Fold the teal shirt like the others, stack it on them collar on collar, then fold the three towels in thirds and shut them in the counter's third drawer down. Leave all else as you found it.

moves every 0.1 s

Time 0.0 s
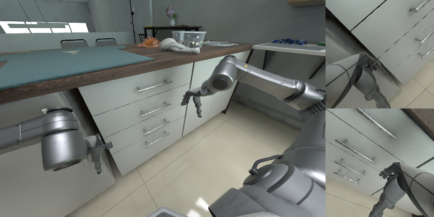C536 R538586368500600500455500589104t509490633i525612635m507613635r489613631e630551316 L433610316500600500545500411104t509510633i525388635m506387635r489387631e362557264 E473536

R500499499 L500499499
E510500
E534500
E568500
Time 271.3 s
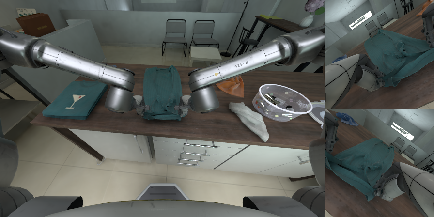C549 R526613342492600500495500600001t517541635i526555636m508560635r489552631e605518319 L473613342508600500495500400000t517456634i526443637m506441633r489447631e392520319 E500549

R501472491t506544476e504478489 L499472491t506459477e496479490
R501472491t506544476 L499472491t506459477e496479489
R501477492t506544476 L499476493t506459477e496484490
R501487495t506544476 L499487496t506459477
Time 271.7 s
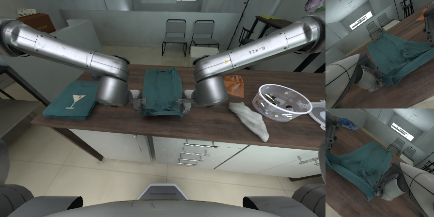C549 R526602339492600500495500600001t517541635i526555636m508560635r489552631e607509315 L473602339508600500495500400000t517456634i526443637m506441633r489448631e390512315 E500549

Rt506544476 Lt506459477
R500500500t506544476 Lt506459477
Rt506544476 Lt506459477
Rt506544476 Lt506459477
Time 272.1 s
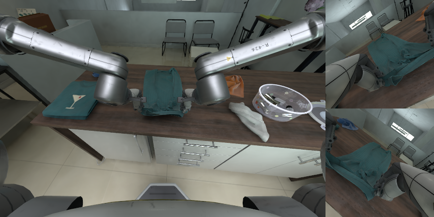C549 R526602339492600500495500600001t517541635i526555636m508560635r489552631e607509314 L473602339508600500495500400000t517456634i526443637m506441633r489448631e390511314 E500549

Rt506544476 Lt506459477
Rt506544476 Lt506459477
Rt506544476 Lt506459477
R500499499t506544476 L500499499t506459477
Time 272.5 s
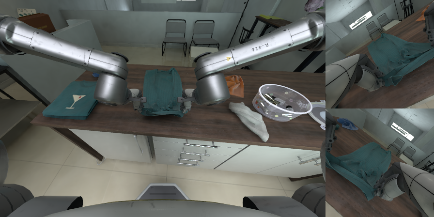C549 R526602339492600500495500600001t517541635i526555636m508560635r489552631e607509314 L473602339508600500495500400000t517456634i526443637m506441633r489448631e390511314 E500549

R500489495t506544476 L500489495t506459477
R500476490t506544476 L500476490t506459477
R500468487t506544476 L500468486t506459477
R500467486t506544476 L500467485t506459477
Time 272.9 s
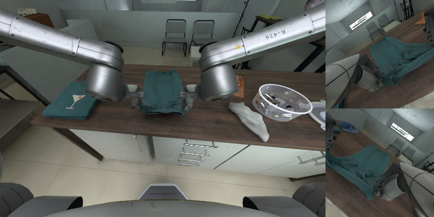C549 R526592335492600500495500600001t517541635i526555636m508560635r489552631e609504310 L472592335508600500495500400000t517456634i526443637m506441633r489448631e388506310 E500549

R500468487t506544476 L501468487t506459477
R500469488t506544476e505482483 L500469488t506459477e495481484
R500470489t506544476e505483484 L500470489t506459477
R500471490t506544476e506486484 L500471490t506459477
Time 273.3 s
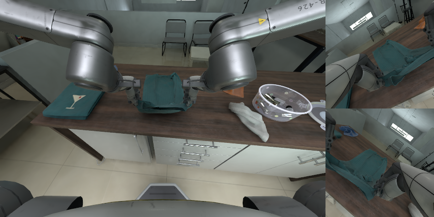C549 R526579331492600500495500600001t517541635i526555636m508560635r489552631e612496303 L472579331508600500495500400000t517456634i526443637m506441633r489448631e386498303 E500549

R500472491t506544476 L501472491t506459477
R500472491t506543476 L500472491t506459477
R500472491t506543476 L500472491t506459477
R500473492t506544476 L500473491t506459477
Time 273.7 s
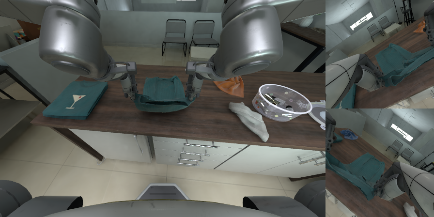C549 R526567327492600500495500600001t517541635i526555636m508560635r489552631e614491296 L472567327508600500495500400000t517456634i526443637m506441633r489448631e384494297 E500549

R500482494t506544476 L500481494t506459477
R500492497t506544476 L500492497t506459477
Rt506544476 Lt506459477
Rt506543476 Lt506459477
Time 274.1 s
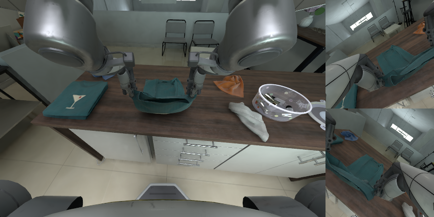C549 R526564327492600500495500600001t517541635i526555636m508560635r489552631e615490294 L472564327508600500495500400000t517456634i526443637m506441633r489448631e383492295 E500549

Rt506543476 Lt506459477
Rt506544476 Lt506459477
Rt506544476 Lt506459477
R501499498t506544476 L501499498t506459477
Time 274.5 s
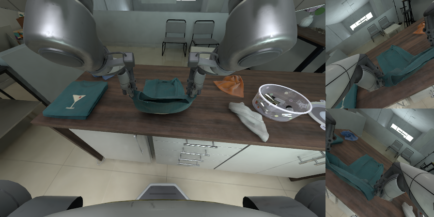C549 R526564327492600500495500600001t517541635i526555636m508560635r489552631e615490294 L473564326508600500495500400000t517456634i526443637m506441633r489448631e383492295 E500549

Rt506543476 Lt506459477
Rt506543476 Lt506459477
Rt506544476 Lt506459477
Rt506544476 Lt506459477
Rt506544476 Lt506459477
Rt506543476 Lt506459477
Rt506543476 Lt506459477
Rt506544476 Lt506459477
Rt506544476 Lt506459477
Rt506544476 Lt506459477
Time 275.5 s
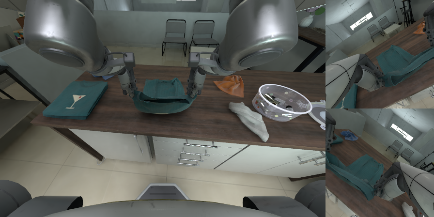C549 R526564327492600500495500600001t517541635i526555636m508560635r489552631e615490294 L473564326508600500495500400000t517456634i526443637m506441633r489448631e383492295 E500549

Rt506543476 Lt506459477 B504500500
Rt506543476 Lt506459477 B514500500
Rt506544476 Lt506459477 B527500500
Rt506544476 Lt506459477 B538500500
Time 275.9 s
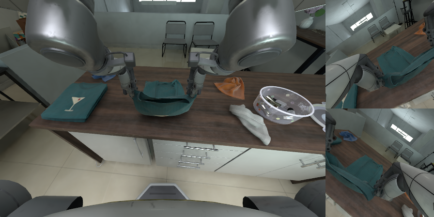C548 R526564327492600500495499600001t517541635i526555636m508560635r489552631e615490296 L473564327508600500495501400000t517456634i526443637m506441633r489448631e383492298 E500549

Rt506544476 Lt506459477 B545500500
Rt506543476 Lt506459477 B546500500
Rt506543476 Lt506459477 B542500500
Rt506543476 Lt506459477 B534500500
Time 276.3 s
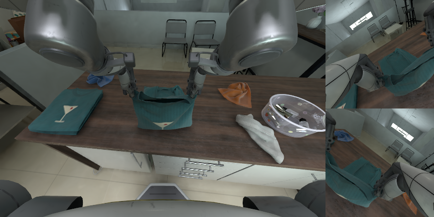C549 R526565326492600499495500600001t517541635i526555636m508560635r489552631e615490291 L473564326508600499495500400000t517456634i526443637m506441633r489448631e383492292 E500549

Rt506543476 Lt506459477 B522500500
Rt506543476 Lt506459477 B509500500
Rt506543476 Lt506459477
Rt506543476 Lt506459477
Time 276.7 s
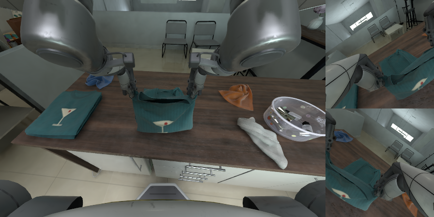C549 R526564326492600500495500600001t517541635i526555636m508560635r489552631e615490293 L473564325508600500495500400000t517456634i526443637m506441633r489448631e383492294 E500549

Rt506543476 Lt506459477
Rt506543476 Lt506459477
Rt506543476 Lt506459477
Rt506543476 Lt506459477
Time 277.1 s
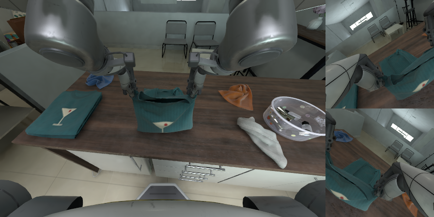C549 R526564327492600500495500600001t517541635i526555636m508560635r489552631e615490294 L473564326508600500495500400000t517456634i526443637m506441633r489448631e383492295 E500549

Rt506543476 Lt506459477
Rt506543476 Lt506459477
Rt506543476 Lt506459477
Rt506543476 Lt506459477
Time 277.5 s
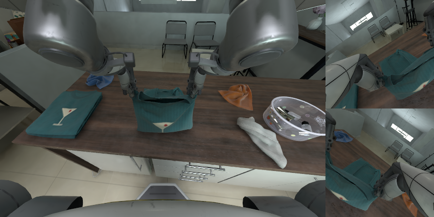C549 R526564327492600500495500600001t517541635i526555636m508560635r489552631e615490294 L473564326508600500495500400000t517456634i526443637m506441633r489448631e383492295 E500549

Rt506543476 Lt506459477
Rt506543476 Lt506459477
Rt506543476 Lt506459477
Rt506543476 Lt506459477
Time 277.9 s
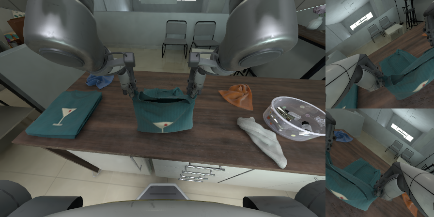C549 R526564327492600500495500600001t517541635i526555636m508560635r489552631e615490294 L473564326508600500495500400000t517456634i526443637m506441633r489448631e383492295 E500549

Rt506543476 Lt506459477
Rt506543476 Lt506459477
Rt506543476 Lt506459477
Rt506543476 Lt506459477
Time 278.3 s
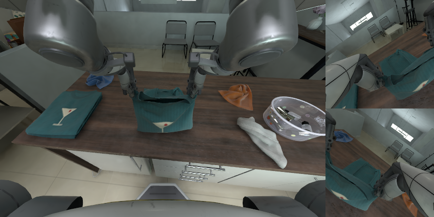C549 R526564327492600500495500600001t517541635i526555636m508560635r489552631e615490294 L473564326508600500495500400000t517456634i526443637m506441633r489448631e383492295 E500549

Rt506543476 Lt506459477
Rt506543476 Lt506459477
Rt506543476 Lt506459477
R500499500t506543476 L500499500t506459477
R501498511498500500500t506543476 L501499512498500500500t506459477
R502498525495501500500t506543476 L501498526495501500500t506459477
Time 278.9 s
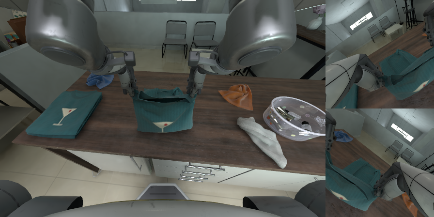C549 R526564328492600499495501600001t517541635i526555636m508560635r489552631e616491295 L473564329508600499495499400000t517456634i526443637m506441633r489448631e383493296 E500549

R503498534493501500500t506543476 L501498535493501500500t506459477
R503498535493501500500t506543476 L501498536493501500500t506459477
R503497533494500500500t506544476 L501498534494501501500t506459477
R503498531494500500500t506544476e495507511 L501498532494501500500t506459477e509507514
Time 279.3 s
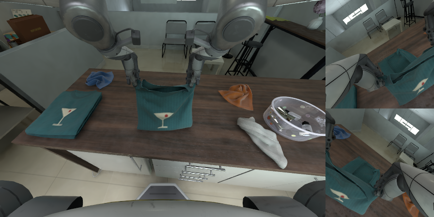C549 R528564341492599489496511599001t517541635i526555636m508560635r489552631e616495298 L473563341507599489494489401000t517456634i526443637m506441633r489448631e384497301 E500549

R502504527495501500500t506543476 L501505529495500500500t506459477
R502513524496501500500t506543476 L501512526496500500500t506459477
R501518524497500500500t506544476 L500518524497500500500t506459477
R501519524497500500500t506544476 L500518524497500500500t506459477
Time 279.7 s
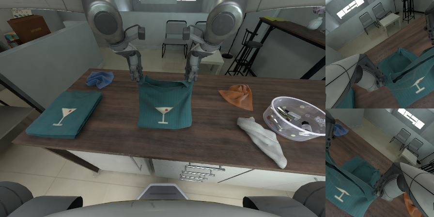C549 R528568354493598481497519598001t517541635i526555636m508560635r489552631e613500304 L474568355507598480493481402000t517456634i526443637m506442632r489448631e388502307 E500549

R501518522496500500500t506544476 L500518523497500500500t506459477
R501518521496500500500t506543476 L500518522497500500500t506459477
R501518522497500500500t506543476 L501518522497500500500t506459477
R501518523497500500500t506544476 L501518523496500500500t506459477
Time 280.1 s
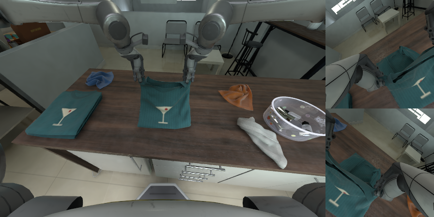C549 R529576363493596475497525597001t517541635i526555636m508560635r489552631e610506311 L474576365506597475493475403000t517456634i527443637m506442632r489448631e391508313 E500549

R501518523497501500500t506544476 L500518523496500500500t506459477
R500518523497501500500t506544476 L500518523497500500500t506459477
R500519523496500500500t506543476e486515516 L500520523497500500500t506459477i491528486e514515515
R500521524496500500500t506543476 L500522524496500500500t506459477
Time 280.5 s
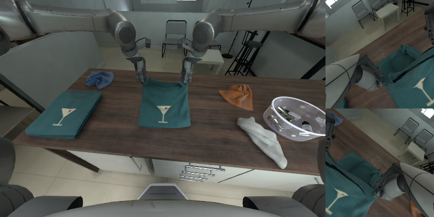C549 R529584373493595469497531595001t517541635i526555636m508560635r489552631e605512317 L474584375506595469493469405000t517456634i527443637m506442632r489448631e396514319 E500549

R501523524496500500500t506544476 L501523524496500501500t506459477
R501523524496500500500t506544476 L501523525496500501500t506459477
R501523524495500500500t506544476 L501523525496500500500t506459477
R501523524495501499500t506543476 L500523524496500500500t506459477
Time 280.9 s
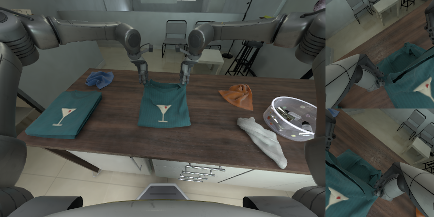C549 R529594384493592462497538592001t517541635i526555636m508560635r489552631e599521323 L475594385505592462493462408000t517456634i527443636m506442632r489448631e403523326 E500549

R501523524496501500500t506543476 L500522524496500500500t506459477
R501522524497500500500t506543476 L500522524496500500500t506459477
R501522521497500500500t506544476 L501522521497500500500t506459477
R500521518498500500500t506544476 L501521518498500501500t506459477
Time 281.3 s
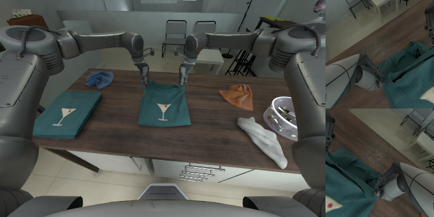C549 R530604394493589455498544590001t517541635i526555636m508560635r489552631e591531329 L475604395505589455493456411000t518456634i527443636m506442632r489448631e412533331 E500549

R500520516499500500500t506543476 L500520516498500500500t506459477
R500520516499500500500t506543476 L500520516499500500500t506459477
R500521516498500500500t506543476 L500521516499500500500t506459477
R501520516t506544476 L501520516499500500500t506459477
